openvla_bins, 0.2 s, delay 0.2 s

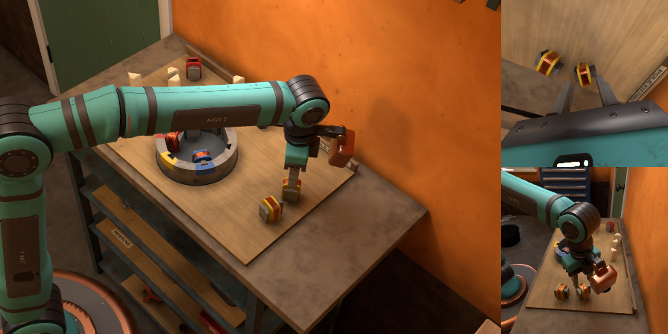R 98 15 1443, -4 65 76, 14 -75 65, 44. Camera 1197, 5 -65 -76

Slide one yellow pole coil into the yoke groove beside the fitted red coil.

127 133 134 128 128 128 101
